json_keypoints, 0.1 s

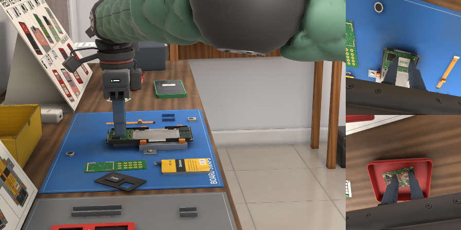R 638 -698 15, 0 0 -100, -17 -99 0, 23. L 699 -231 29, -1 0 -100, -16 -99 0, 23. Camera 798 807 364, -18 -94 -29, -98 20 -2
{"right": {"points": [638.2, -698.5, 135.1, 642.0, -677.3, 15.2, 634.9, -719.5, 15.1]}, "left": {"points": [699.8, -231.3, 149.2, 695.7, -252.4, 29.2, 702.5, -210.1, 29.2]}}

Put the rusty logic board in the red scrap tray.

{"right": {"points": [638.0, -698.4, 133.1, 642.4, -672.4, 13.1, 633.6, -724.4, 13.1]}, "left": {"points": [699.3, -230.7, 147.7, 694.7, -259.8, 27.8, 703.9, -202.7, 27.5]}}
